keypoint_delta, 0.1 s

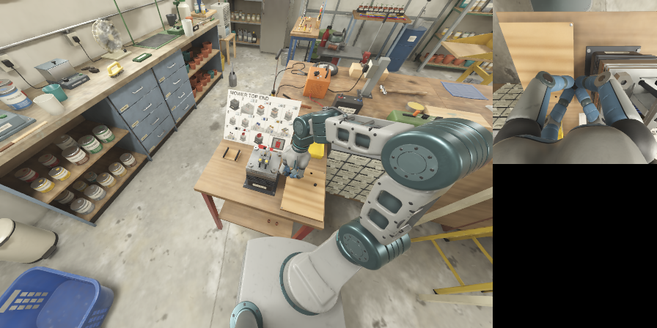R 191 595 405, 0 100 0, -45 0 89, 9, tips 0 -15 157, 15 0 157, 0 13 158, -14 0 157. Base. Camera 747, 0 80 60, 100 0 0

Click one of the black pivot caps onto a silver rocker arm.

R460453519496499507504499490t500505498i493500496m500492496r508500496 B500500500
